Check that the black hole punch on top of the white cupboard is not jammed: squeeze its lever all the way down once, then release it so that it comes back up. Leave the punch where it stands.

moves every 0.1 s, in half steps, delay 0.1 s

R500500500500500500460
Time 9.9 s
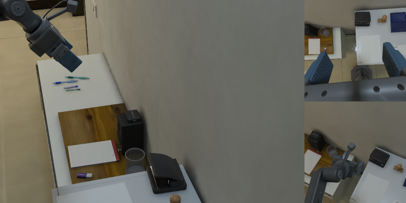C534 R448650520560578517536492407094

R513510499499504498460
R530526501498510496460
R552546500498518494500
R566560499496522491460
R575568498495524489460
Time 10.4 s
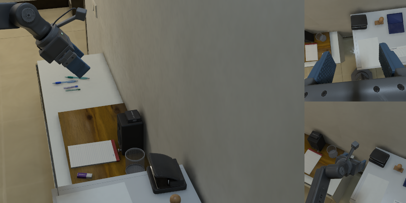C534 R458659520565576509525489404073

R575570499497524486460
R574572500498522484460
R572572501500518483460
R571574499500516485460
R568576502502516484462
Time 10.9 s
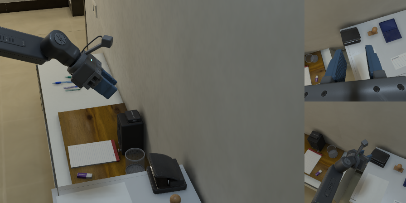C534 R477678519574567494506485401029

R565580501502514484500
R564582502504510483500
R559582502505508485500
R556584501505506487500
R555586501509504490500
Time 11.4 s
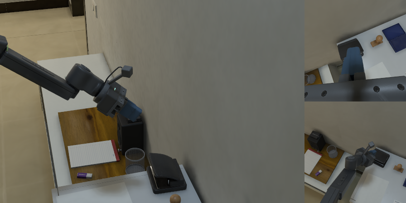C534 R493699520581557489494488401000

R549590504510504492500
R543588504510502494500
R538584502512502497500
R529574501511502500500
R520558502509502501500
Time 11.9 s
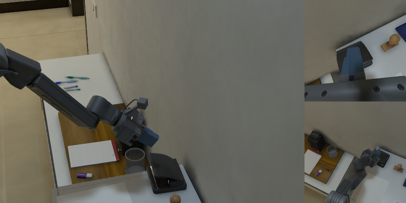C534 R504722521583555492491498400000

R512534502
R504514500
hold
hold
R502528510
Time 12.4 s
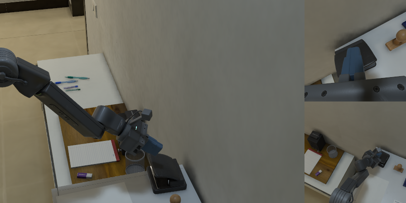C534 R506726521583555492491500400000

R504554516
R503558514
R502542504
R496534500
R490532497
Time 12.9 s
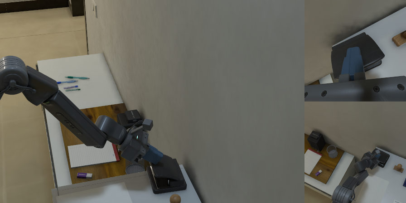C534 R506738523584554493491500400000

R488536496
R488538496
R490536496
R490534497
hold
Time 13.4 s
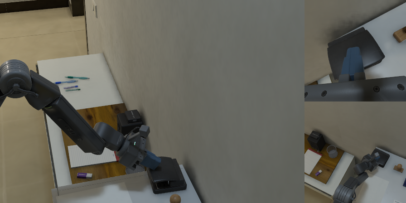C534 R505741522585552492491500400000

hold
hold
R497512499
R503490501
R510466503
R507452501500500504540
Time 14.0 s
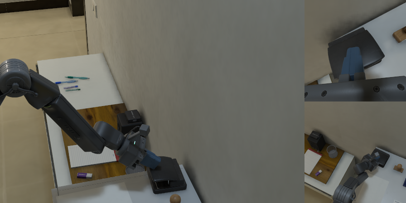C534 R505739523584554492491500400000

R498432501501500502540
R486416502500500500540
R467414503500500500540
R450420505500500500540
R444436506500500500540
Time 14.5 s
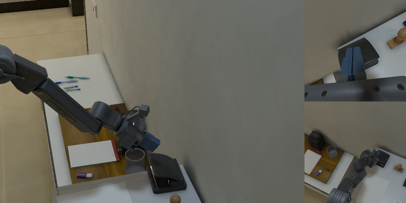C534 R501720523583555493491500400009

R450456503500500500540
R470478501500500500540
R490492502500500500540
R498500501500500500540
R500500500500500500540
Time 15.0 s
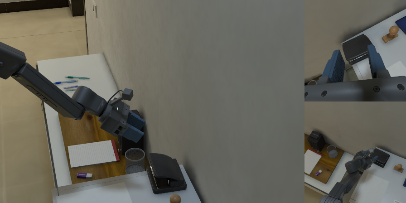C534 R493712524583555493491500400054

R500500500500500500535
hold
hold
hold
hold
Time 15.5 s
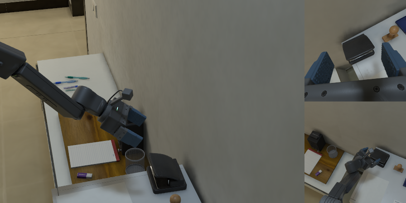C534 R493712524583555493491500400094

hold
hold
hold
hold
hold
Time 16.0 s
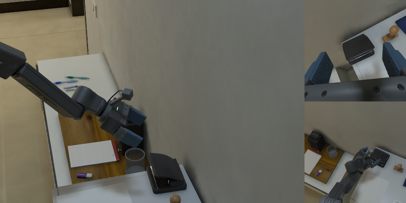C534 R493712524583555493491500400094

hold
hold
hold
hold
hold
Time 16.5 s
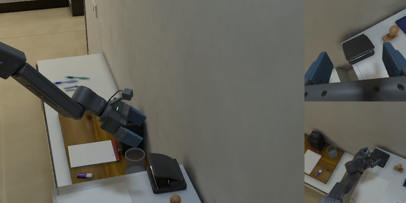C534 R493712524583555493491500400094

done
